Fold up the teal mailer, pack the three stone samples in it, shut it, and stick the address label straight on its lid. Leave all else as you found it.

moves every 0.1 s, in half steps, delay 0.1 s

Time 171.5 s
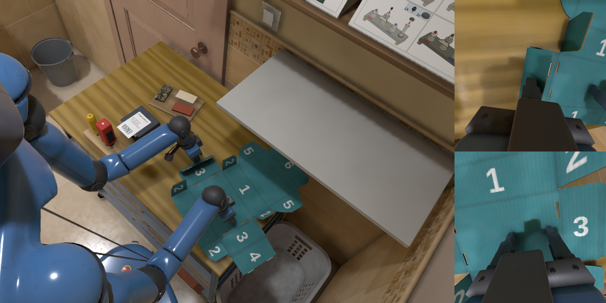C559 R520813370524596516555500417066e464752293 L488805422525597499553485417000e410754375

L496508515
hold
hold
hold
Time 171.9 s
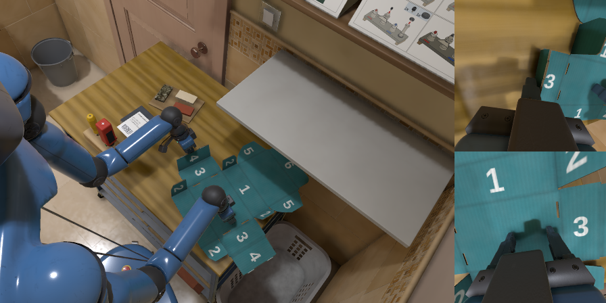C559 R520813370524596516555500417066e464752293 L485807427530595492552477418000e410754377

L503526503
L506546499
L509534492
L512514488
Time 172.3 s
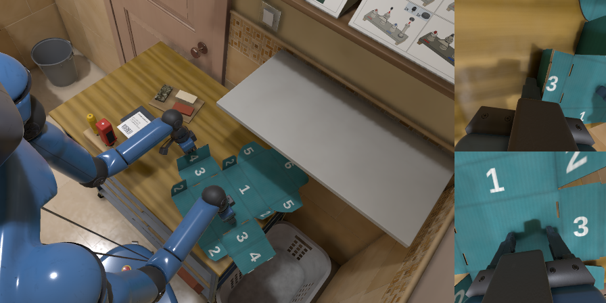C559 R520813370524596516555500417066e464752293 L485812427529595492552477418000e410754377

L511502489
L508498492
L507490495501500502500
L507482495503500501500
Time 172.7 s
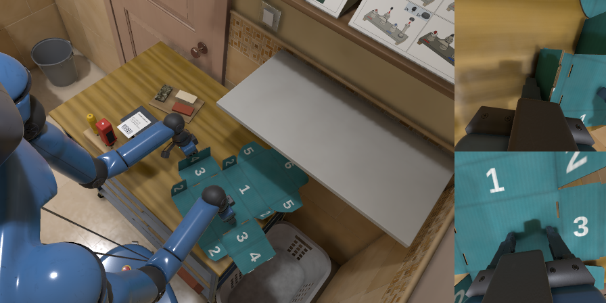C559 R520813370524596516555500417066e464752293 L487812425529595493552478418000e410754377

L511472489503500503500
L514462483504500505500
L519452474
L527450462
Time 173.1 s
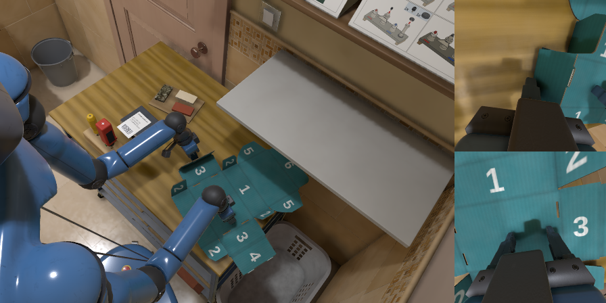C559 R520813370524596516555500417066e464752293 L488806423527596497553483417000e410754376

L535458450
L540468441
L543484438
R501518497 L541490439500502500500
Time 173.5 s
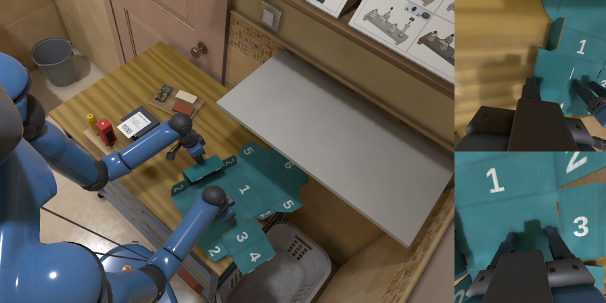C559 R520813370524596516555500417066e464752293 L494795413527596497553483417000e412754374

R508486494503500503500 L532460454503502501500
R520454485511502504460 L522426469506500504540
R542448471519502503460 L525444463508500503540
R559470455523502503460 L531490450510500502540
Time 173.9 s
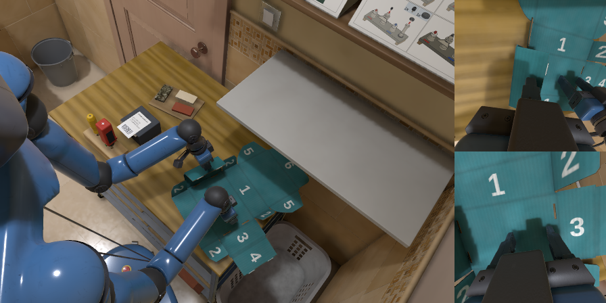C559 R523809368522596519555504416066e464753291 L501786403525597499553486416000e416754373

R569484449526504504500 L524532455512500502540
R573488447526504504460 L516556467511500500540
R574490449525504502464 L512570477511498500540
R571490452523504503500 L511572485511498500528
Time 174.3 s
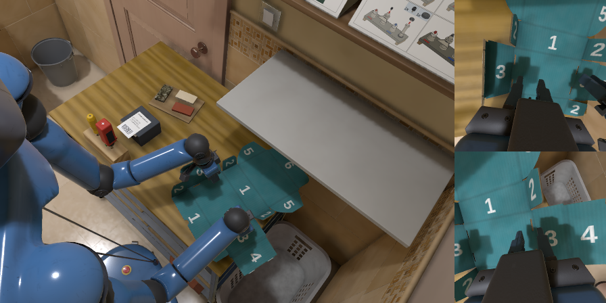C559 R537804357520591536553521418026e465754284 L506790394524597507553494415038e418753370

R557490460523504503500 L507572486509500501500
R540492472523504503500 L504570485
R520496485 L502556490504500498500
R505498496504502500500 L500540496502500499500
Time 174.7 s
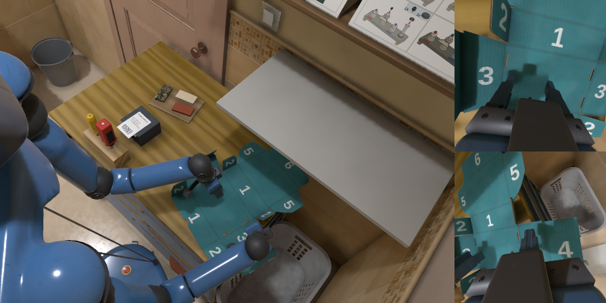C559 R550802349518584552549537422000e468754281 L508806391523596514553499415066e416754368

L499530498
L498522501
L498520501
L498522501
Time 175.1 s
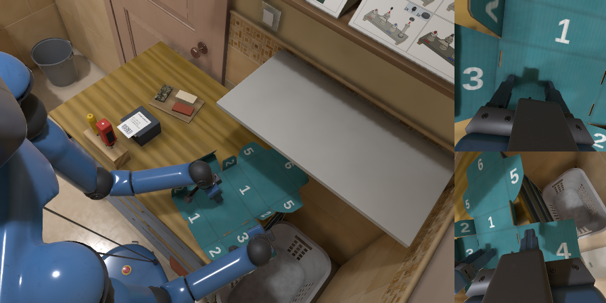C559 R550801348519583553549539422000e468754280 L508813390524596515553500415066e416754367

L498524501
hold
hold
hold
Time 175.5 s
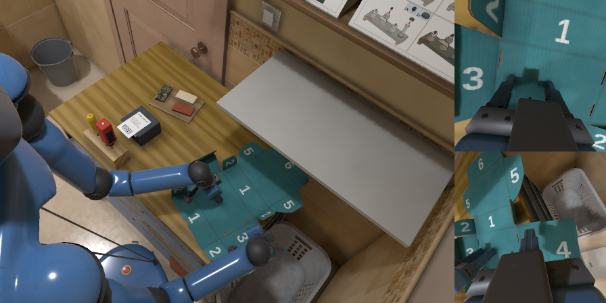C559 R550801348519583553549539422000e468754280 L508813390524596515553500415066e416754367

hold
hold
R506502504
R506504504
R506504504
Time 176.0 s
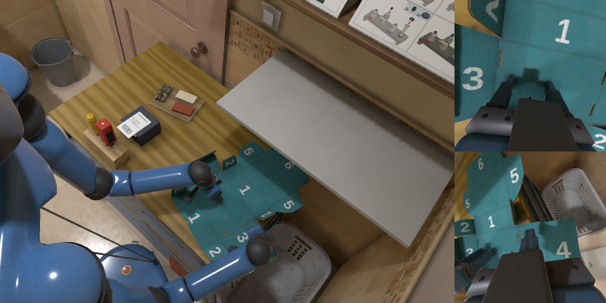C559 R550801348519583553549539422000e469754280 L508813390524596515553500415066e416754368

hold
R503502503
hold
R512504512
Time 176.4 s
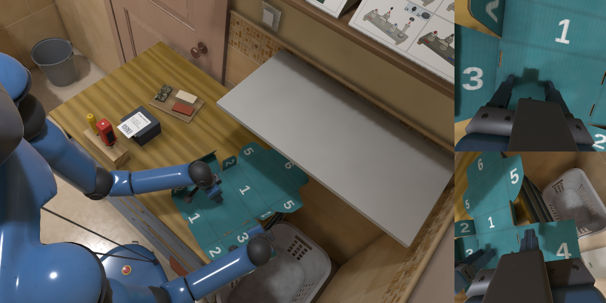C559 R550801348519583553549539422000e469754281 L508813390524596515553500415066e416754367

R531504532500498500500
R546506548
R551506554
R537502551
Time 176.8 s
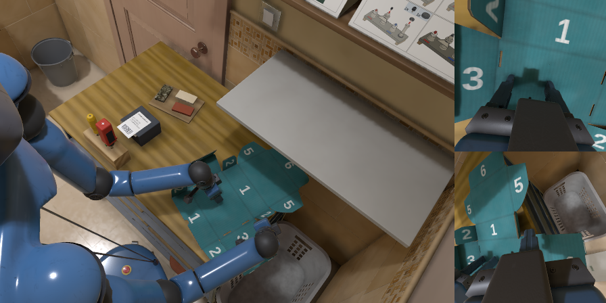C559 R557802356519582553550539422000e475751285 L508813390524596515553500415066e416754367

R505492548
R480488545
R473492544
R474500546
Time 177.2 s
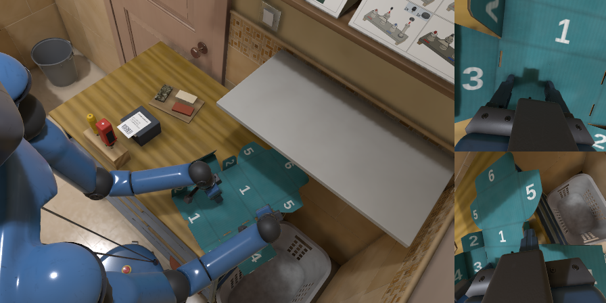C559 R557800366519583553550539422000e480749290 L508813390524596515553500415066e416754368

R473510549
R475524548
R476538545
R481542537
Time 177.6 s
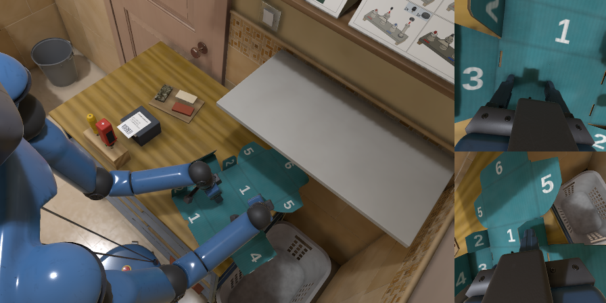C559 R551803376519583553549539422000e479748294 L508813390524596515553500415066e416754367

R489540524
R494532516
R499520507
R491498495499498503500
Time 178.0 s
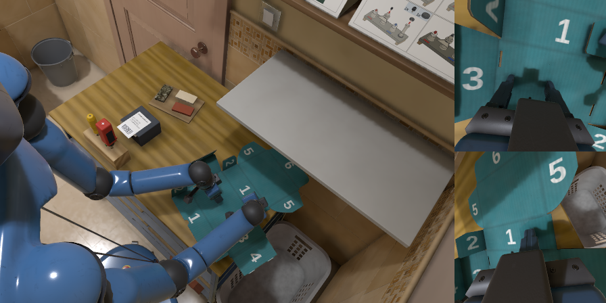C559 R548810381519582553550539422000e479747297 L508813390524596515553500415066e416754367

R473464477495498504500
R464450452493498503500
R473462427493498503500
R483480409493498503500
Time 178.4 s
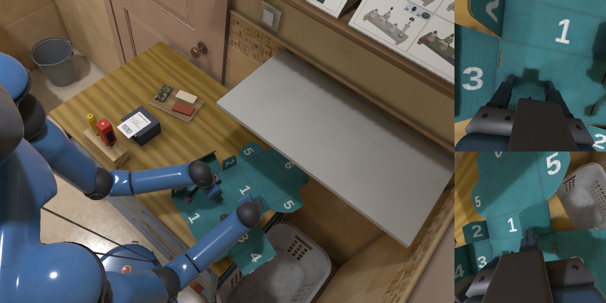C559 R541803373517585551550537422000e473750292 L508813390524596515553500415066e416754367

R487488403493498503500
R484496402493498505500
R479506405493498505500
R472514405493498503500
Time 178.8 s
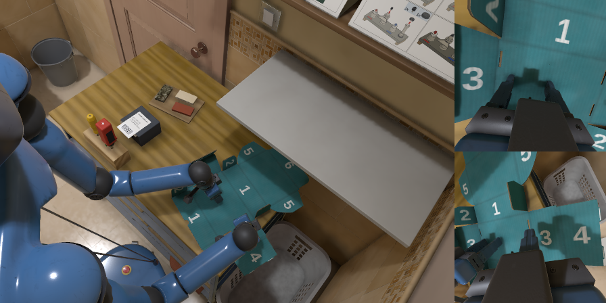C559 R537800351514587547550535421000e465754281 L508813390524596515553500415066e416754367

R471522406493498503500
R466528410493498503500
R462534416491498504500
R464538431492498506500
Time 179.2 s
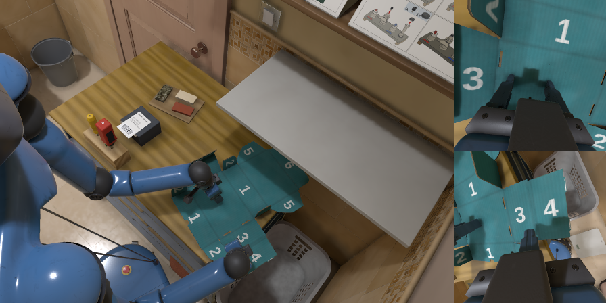C559 R529805331511590543551532420000e453756272 L508813390524596515553500415066e416754368

R468538457493498505500
R478532479494498502500
hold
R500506500
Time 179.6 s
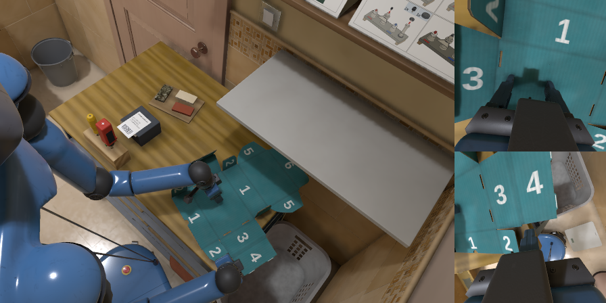C559 R522812322509592539551529419000e445756268 L508813390524596515553500415066e416754368

hold
hold
R492504521509500507500
R483506536516500513500
R487504530512500508500
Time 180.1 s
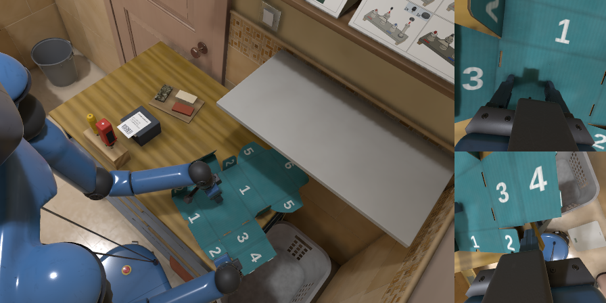C559 R521812324506590543550535421000e444756268 L508813390524596515553500415066e416754368

R496496515
R497488508
R496482511
R494474516
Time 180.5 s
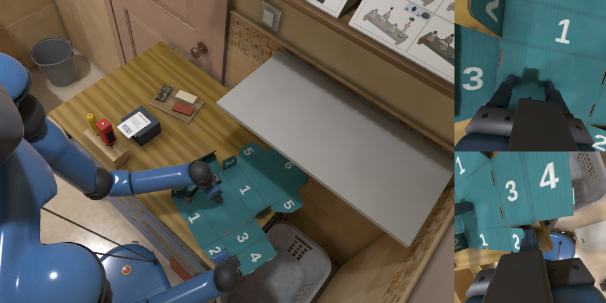C559 R519810327504589546549538422000e444756268 L508813390524596515553500415066e416754368

R489470524501498502500
R483468536
R480470544
R475478548
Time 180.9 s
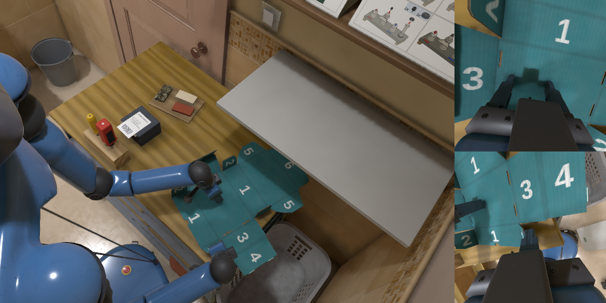C559 R515803333503588547550539423000e444756267 L508813390524596515553500415066e416754368

R472488551
R469502555
R471516554
R475532548
